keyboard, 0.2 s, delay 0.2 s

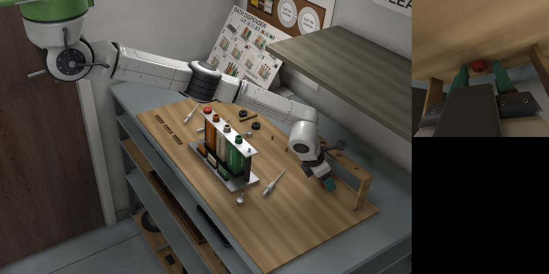R 387 922 969, 48 87 14, -27 0 96, 51. Base. Camera 950, 0 61 79, 100 0 0

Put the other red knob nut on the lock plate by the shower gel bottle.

> x33
